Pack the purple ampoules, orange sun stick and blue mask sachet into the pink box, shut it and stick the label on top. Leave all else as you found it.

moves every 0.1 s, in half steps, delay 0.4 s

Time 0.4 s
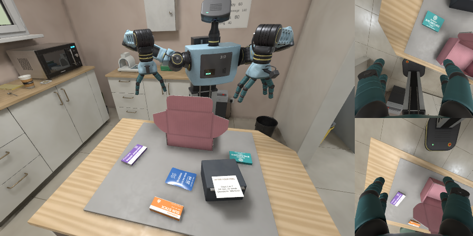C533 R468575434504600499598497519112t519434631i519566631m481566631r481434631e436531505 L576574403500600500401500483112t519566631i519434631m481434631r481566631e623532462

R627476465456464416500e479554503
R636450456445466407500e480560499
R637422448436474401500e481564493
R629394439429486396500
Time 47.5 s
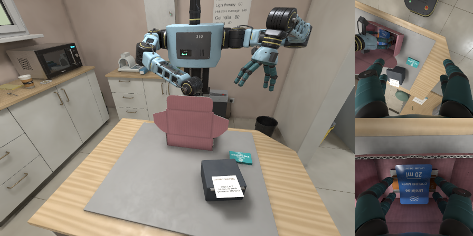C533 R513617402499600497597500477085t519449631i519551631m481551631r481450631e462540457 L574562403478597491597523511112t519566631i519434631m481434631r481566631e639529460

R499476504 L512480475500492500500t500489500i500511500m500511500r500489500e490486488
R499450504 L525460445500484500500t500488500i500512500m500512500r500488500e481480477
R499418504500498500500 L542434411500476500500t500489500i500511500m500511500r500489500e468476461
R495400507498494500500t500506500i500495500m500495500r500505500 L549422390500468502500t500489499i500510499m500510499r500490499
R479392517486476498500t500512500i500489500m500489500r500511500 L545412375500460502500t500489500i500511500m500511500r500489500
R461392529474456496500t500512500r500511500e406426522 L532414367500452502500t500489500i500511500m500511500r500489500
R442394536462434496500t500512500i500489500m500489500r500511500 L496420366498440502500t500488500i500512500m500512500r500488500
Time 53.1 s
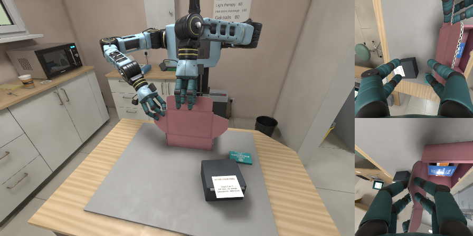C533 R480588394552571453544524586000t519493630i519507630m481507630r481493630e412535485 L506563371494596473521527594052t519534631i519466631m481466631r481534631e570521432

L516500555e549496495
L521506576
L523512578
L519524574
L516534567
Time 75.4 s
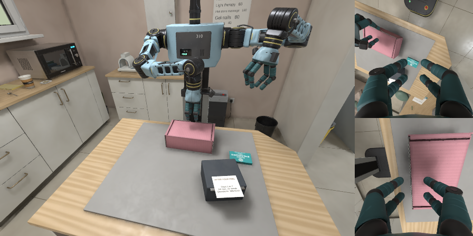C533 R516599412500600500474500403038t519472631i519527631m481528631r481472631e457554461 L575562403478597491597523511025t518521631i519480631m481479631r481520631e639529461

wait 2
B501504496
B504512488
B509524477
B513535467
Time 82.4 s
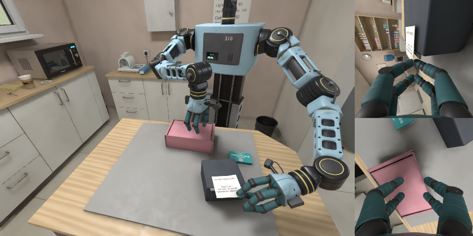C533 R518598387500600500442500419039t519472631i519528631m481528631r481472631e479554453 L543609314406534490534594504000t518505630i519494631m481496630r481506630e624565387

L501470518438500499500
L503470523436500498500
L502472527434500498500
L502474529438500499500
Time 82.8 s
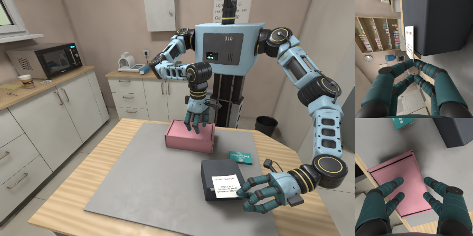C533 R518598387500600500442500418039t519472631i519528631m481528631r481472631e480554453 L543608315407533485534594493000t518505630i519494630m481496630r481506630e629567389

L498478524441500499500
L499478522454500499500
L497474520465500501500
L499466518478500501500
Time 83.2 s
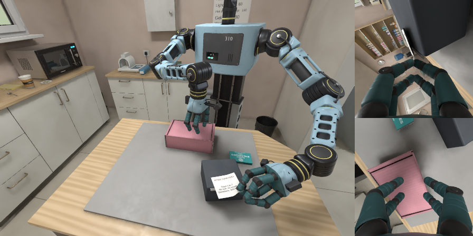C533 R518598387500600500442500418039t519472631i519528631m481528631r481472631e479554453 L543603317407527474536584460000t518505630i519494630m481496630r481506630e636570395

L500460514
L500468510
L499482506
hold
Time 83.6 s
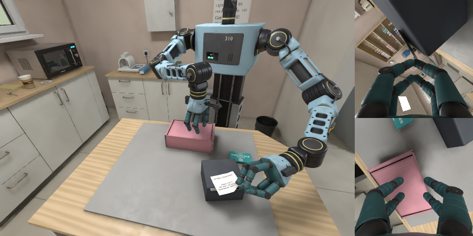C533 R518598387500600500442500419039t519472631i519528631m481528631r481472631e480554453 L543600320407520468536571439000t518505630i519494630m481496630r481506630e640572399

hold
hold
hold
hold
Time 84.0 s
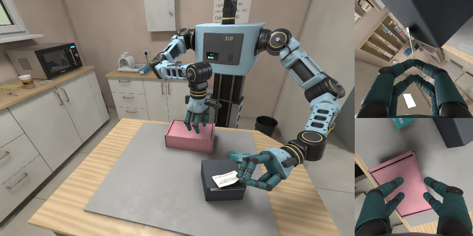C533 R518598387500600500442500419039t519472631i519528631m481528631r481472631e479554453 L543595322407519467536569437000t518505630i519494630m481496630r481506630e642571399

hold
L497496504
hold
hold
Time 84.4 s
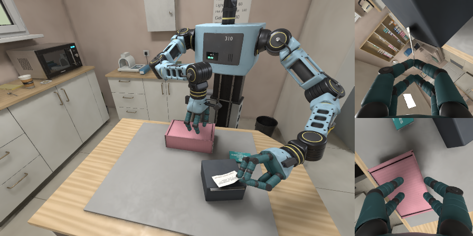C533 R518598387500600500442500418039t519472631i519528631m481528631r481472631e479554453 L543595322407518467536569437000t518505630i519494630m481496630r481506630e642571399

L499498504
hold
hold
R472498522502486502500t500513500i500489500m500488500r500513500 L499468504e510476489
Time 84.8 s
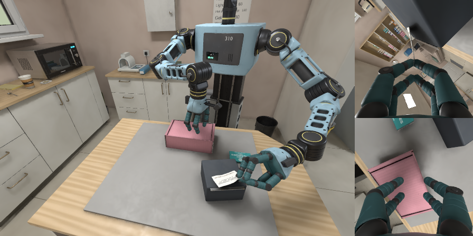C533 R518598387500600500442500419039t519472631i519528631m481528631r481472631e479554453 L543595322407518467536569437000t518505630i519494630m481496630r481506630e642571399

R441496544503470507500 L499440508502502498500
R403496568504452511500i500488500m500488500r500512500 L490428527511504496500
R384494584504442513500i500495500m500494500 L475442555522506489500
R384496584506442513500i500499500m500499500r500502500 L458466593539508482500
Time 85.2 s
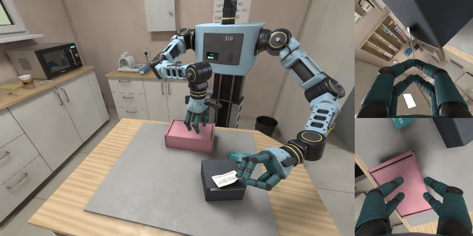C533 R518598387500600500442500418038t519473631i519527631m481528631r481472631e479554453 L543595322407518467536569437000t518505630i519494630m481496630r481506630e642570398

R402496574506450511500t500505498i500495498m500494498r500507498 L447486623554510476500
R436498549505466507500t500501500i500498500m500499500r500501500 L442500641563512471500
Rm500499500 L441506649565512469500
L439508647557512472500
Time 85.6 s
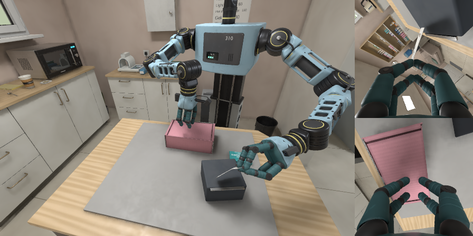C533 R502597397494600500466498406015t519485631i519516631m481516631r481485631e465554464 L540585327407524471537572441000t518505630i519494630m481496630r481506630e647558394

Rt500499500 L438510644546510477500
L435514646537508481500e456498473
L435516648535508483500
L441516635533508485500
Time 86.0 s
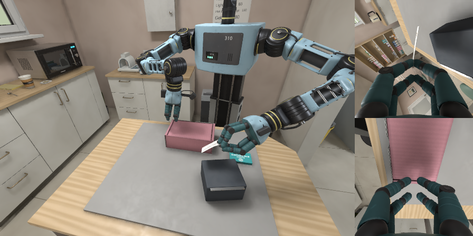C533 R492597405490600501484499401011t519487631i519514631m481514631r481487631e459553470 L530585350411545488546582466000t518505630i519494630m481496630r481506630e647547389

L451514612530506486500
L469510572522504491500
L484504538
hold
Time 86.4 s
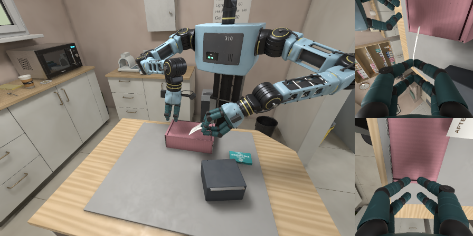C533 R492597405490599501484500401012t519486631i519514631m481514631r481486631e459553470 L520588374417555504554582483000t518505630i519494630m481496630r481506630e639547385

hold
L501498504
hold
hold
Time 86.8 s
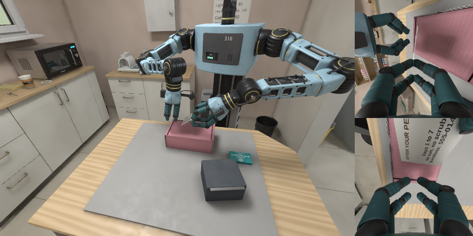C533 R492597405490599501484500401012t519486631i519514631m481514631r481486631e459553470 L515590386420559512558581491000t518505630i519494630m481496630r481506630e635549384

L500522502
L500542502
L502558502499500496500
R502502500 L502556502498500490500
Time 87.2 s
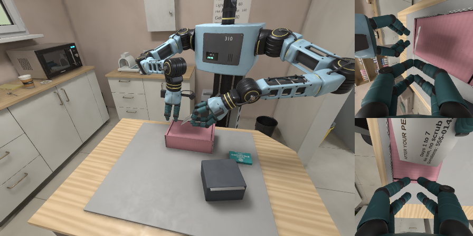C533 R492597405490599501484500401012t519486631i519514631m481514631r481486631e459553470 L515590386420559512558581491000t518505630i519494630m481496630r481506630e635549384

R520514491 L504552503497500479500
R537530481 L506544503496500471500
R548540479e533510467 L506536501495500467500t500486493i500524485
R547544481 L508530501495500467500
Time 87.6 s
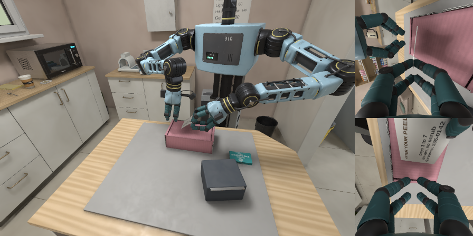C533 R492597405490599501484500401012t519486631i519514631m481514631r481486631e459553470 L515596386420559512559581491000t518505630i519494630m481496630r481506630e634552384

R536542487 L504518501495500477500
R525538494 L502508502t500489495i500519490m500517490r500483491
R514526500 Lt500496498i500507497m500506497r500494497
Lt500501500i500499500m500499500r500501500
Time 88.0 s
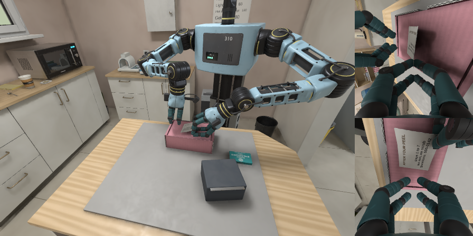C533 R497602402490599502484500401012t519486631i519514631m481514631r481486631e464555465 L516604386431571511570570489000t518505630i519494630m481496630r481506630e629552382

Lt500503500i500497500m500497500r500503500
Ri500501501 Lt500505500i500495500m500495500r500505500
Lt500518500i500483499m500484500r500515500
Ri500502502 Lt500520500i500485500m500484500
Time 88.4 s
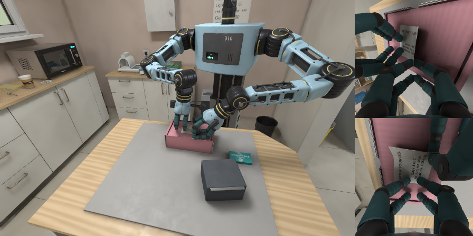C533 R501607400490599501484499401010t518486631i519513630m481514631r481486631e466557464 L516606386436576510576564488000t518505630i519494631m481495630r481507630e627552382

Rt500499501 Lt501520500r500516501
Lt501518500r500515501
R502508502i500502502 Lt501517501m500497500r500515502
Lt500517502r500515502
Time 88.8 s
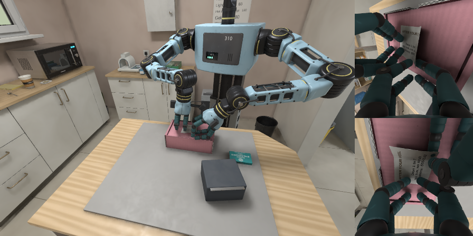C533 R501607400490600501484499401010t518486631i519513630m481514631r481486631e466557464 L516606386436576510575565488013t518513630i519484631m481486631r481512630e626552382

Rt500498501 Lt500512503i500501500m500501500r500509503
Ri500503502 Lt500502502i500508498m500508498r500498501
L508510499500500498500t500494500i500516495m500516495r500488497
Lt500489498i500522492m500522492r500482494
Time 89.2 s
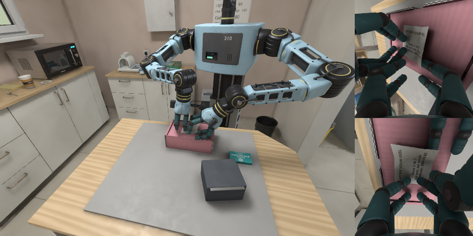C533 R501607400491600500484499401010t518487631i519513630m481514631r481486631e466557464 L515605386436576510575565488028t519521628i519477631m481477631r481518629e626552382

Lt500494499i500513496m500512496r500489497
Rt501498500i500504503 Lt500510504i500487504m500487504r500513504
Rt501498500 Lt500512504
Ri500505503
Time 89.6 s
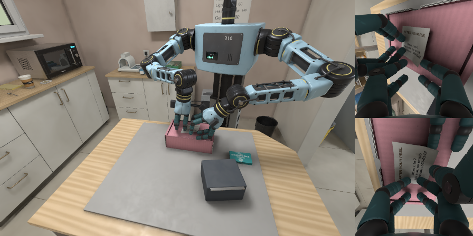C533 R502607400490600500484499401010t518487631i519513631m481514631r481486631e466557464 L516606386436577510576564488015t519517628i519486628m481486628r481513628e627552382

L502504500t500510503r500510503
Rt500501500 Lt500511502r500510502
Ri500506502 Lt500512502r500512502
Rt499501500 Lt500513503r500513503
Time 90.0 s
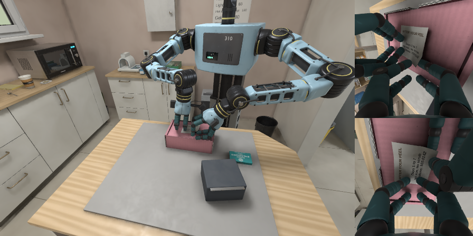C533 R502607400491600500484499401011t519485631i519512631m481514631r481486631e466557464 L516606386436576510575565488019t519516629i519481630m481481630r481515629e627552382

Lt500513503r500514503
Lt500514503r500515503
Lt500514503r500515503
Ri500506503 L510508498t500515503r500516503
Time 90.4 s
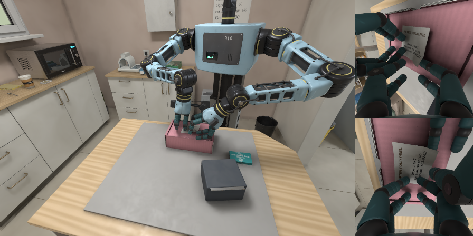C533 R502607400491600500484499401011t519485631i519513631m481514631r481486631e466557464 L516605386436576510575565488025t518518629i519477631m481477631r481517629e627552382

L521502497t500516503r500517503
Rt500501500 L531496495t501521502i500495500m500495500r500523502
L539492494t501522501r500523501
Ri500507503 L546488491t501520500r500522501
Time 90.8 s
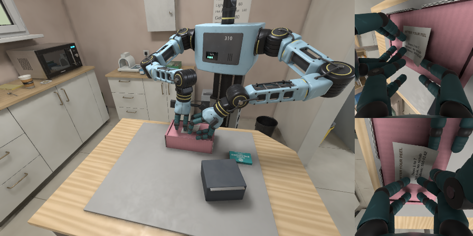C533 R502607400491600500484499401012t518486631i519513631m481514631r481486631e466557464 L516605386436576510575565488027t518520630i519477631m481477631r481519630e627552382

L554482488r500518500
L563480471t500506500i500501500m500501500r500507500
L573478444t499489499i500510498m500510498r500487498
Ri500508503 L579476421t499477496i500520494m500520494r500471494
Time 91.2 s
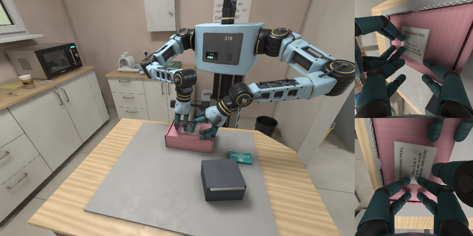C533 R502607400491600500484499401011t518486631i519513631m481514631r481486631e466557464 L520603385436576510575565488041t519530632i519473631m481473631r481529631e632550383

L585476404t500474494i500526491m500526491r500465491
L582478399t500499500i500492501m500492501r500501500
Ri500509503 L577480404i500484504m500484504r500512503e530476515
Rt500499500 L558484426t500511503
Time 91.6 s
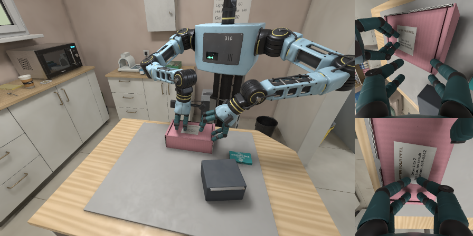C533 R502607400491600500484499401010t518486631i519513631m481514631r481486631e466557464 L531599379436577510576564488041t519533631i519476631m481477630r481533631e642546386

L535490457
Ri500510503 Lr500503501
hold
hold
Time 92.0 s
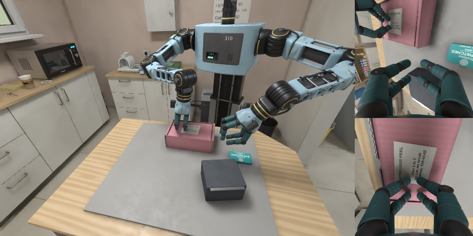C533 R502607400490600500484499401010t518486631i519513631m481514631r481486631e466557464 L544596363436576510576564488031t519525630i519478630m481478630r481523630e648542389

Ri500510503
hold
Ri500511503
L500502500
hold
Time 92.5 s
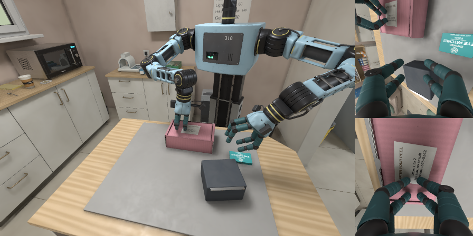C533 R502607400490600500484499401011t518486631i519513631m481514631r481486631e466557464 L547595359436577510576564488039t519528631i519472631m481472631r481528631e649541389

Ri500511504
Rt501500500
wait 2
R506498501508502499500
R510486501515504494500t499500500i500512504
R524484502534512487500e535480459
R534484503550518477500i500508502e549464443
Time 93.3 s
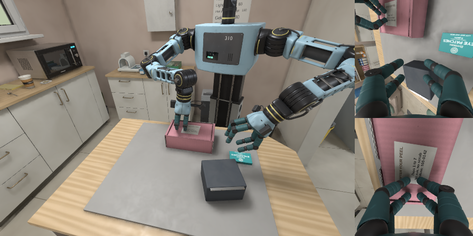C533 R502607400490600500484499401011t519486631i519513631m481514631r481486631e466557464 L547595359436577510576564488039t519528631i519472631m481472631r481528631e649541389

R540488504559522472500i500496499e562456435
R538492504555522474500i500493498e566458441 L499498504
R526508504539516482500i500491497e557480458
R516522502e540498478
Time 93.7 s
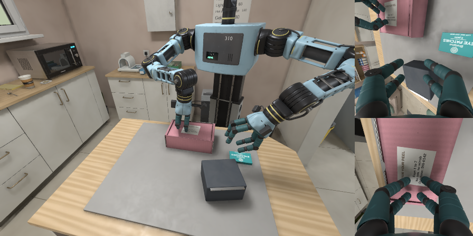C533 R505605400497599517480516403021t518486631i519523634m481514631r481486631e471554459 L547596359436577510576564488039t519528631i519472631m481472631r481528631e649541389

R522524499507504495500e533506485
R535516499
R538510518
R531508539
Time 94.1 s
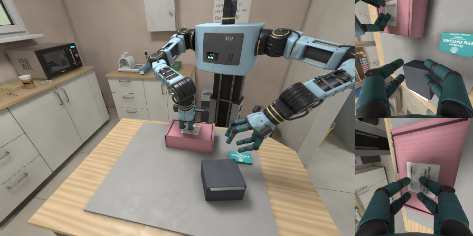C533 R511606401512590542474543414014t518486631i519516632m481514631r481486631e480550451 L547595359436577510576564488039t519528631i519472631m481472631r481528631e649541389

R501506547i500505502m500505502
R474506537i500506503
R466504513i500507503m500506503
R470504487m500507503
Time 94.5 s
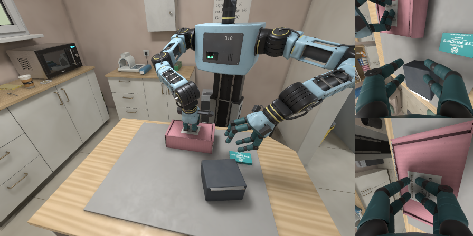C533 R516607402513590542473544414008t518486631i519510629m481510629r481486631e481551451 L547595359436576510576564488039t519528631i519472631m481472631r481528631e649541389

R477504464i500508503m500508503
R479504450i500509503m500509503
R483502449i500510503m500510503
R487502455i500511504m500511504
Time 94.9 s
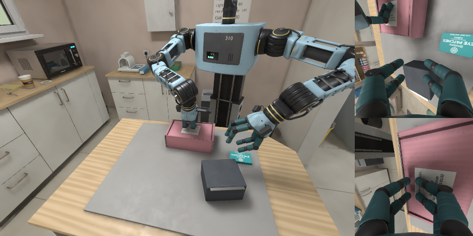C533 R512607405513590542474544414008t518486631i519510630m481510630r481486631e477552454 L547595359436577510576564488039t519528631i519472631m481472631r481528631e649541389

R507504467i500512504m500512504
R524502477i500512504m500512504
R524484489i500513504m500513504
R508464499t500495500i500519503m500519503r500494500
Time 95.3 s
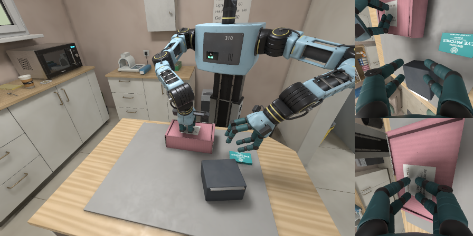C533 R510607397513589543474545414008t518486631i519510630m481510630r481486631e486549448 L547595359436577510576564488039t519528631i519472631m481472631r481528631e649541389

R470458512t500483500i500532500m500532500r500482500
R433462526t500477500i500527498m500527498r500477500
R399472539i500513498m500513498e416482534
R382478547i500501498m500501498e413476539
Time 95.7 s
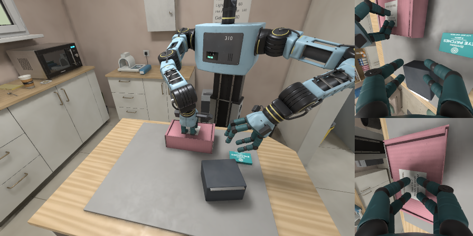C533 R513605394513590542474544414018t518485631i519520633m481520633r481485631e490547446 L547596359436577510576564488039t519528631i519472631m481472631r481528631e649541389

R373482550i500496499m500496499e417468542
R373482548e426468545
R382484545e439472541
R397484539
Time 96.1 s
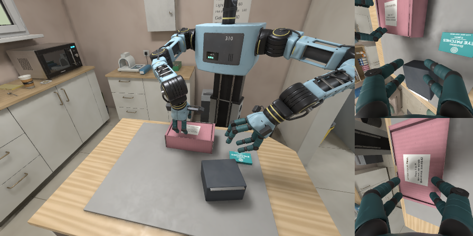C533 R499599399513590541474543414062t518463631i519541631m481541631r481464632e477545451 L547595359436576510576564488039t519528631i519472631m481472631r481528631e649541389

R431490530
R463494517
R489498508
hold
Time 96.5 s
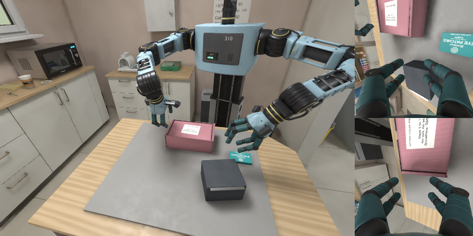C533 R479596406513590541474543414060t518462631i519539631m481539631r481463631e465540459 L547595359436576510576564488039t519528631i519472631m481472631r481528631e649541389

hold
hold
R478470515t500488500i500511500m500511500r500488500e489474508 L515476508t500512500i500488500m500488500r500512500
R454442523t500476500i500523500m500523500r500476500e479450517 L532454513t500524500i500476500m500476500r500524500e513494510
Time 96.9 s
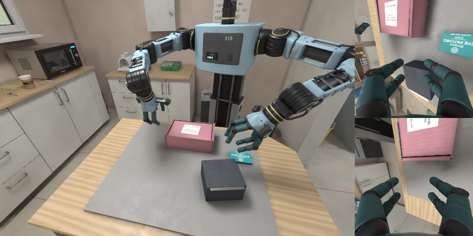C533 R474596407513590542474544414060t518462631i519539631m481539631r481463631e463539461 L547595359436577510576564488039t519528631i519472631m481472631r481528631e649541389

R436416533t500472499i500528499m500528499r500471499e472426526 L552434520t500534500i500466500m500465500r500534500e544468529
R436414535r500478498e478426525 L559426523t500528500i500471500m500471500r500529500
R453438527 L559426523i500481499m500481499r500519499
R475468516 L552432520
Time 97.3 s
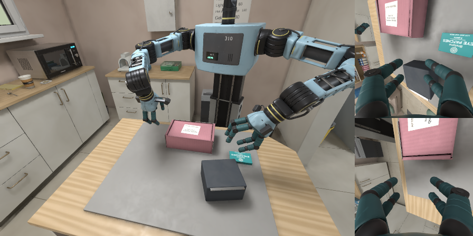C533 R471592408513590542474544414079t518452632i519547631m481547631r481454632e461536463 L549593359436577510576564488058t519538631i519463632m481464631r481537632e651540391

L535454511
hold
L506492503
hold
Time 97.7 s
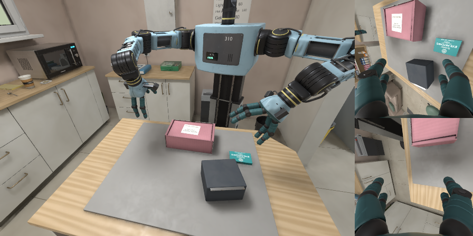C533 R463581413513590541474543414112t518432630i519567630m481567630r481433630e458526467 L559581363436577509576564488112t519566631i519435631m481435631r481565631e659535397

hold
hold
hold
hold
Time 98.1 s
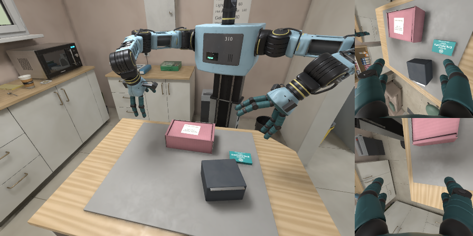C533 R463581413513590542474544414112t518432630i519568630m481568630r481432630e458526467 L561578363436577510576564488112t519566631i519434631m481434631r481566631e661534399

L499498504
hold
hold
hold
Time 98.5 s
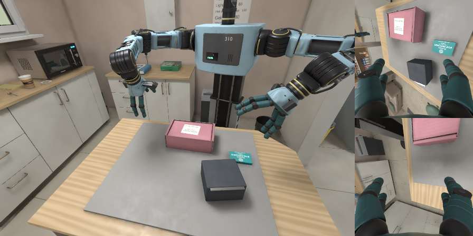C533 R463581413513590542474544414112t518432630i519568630m481568630r481432630e458526467 L561578363436577510576564488112t519566631i519434631m481434631r481566631e661534399

hold
hold
L500498502
hold
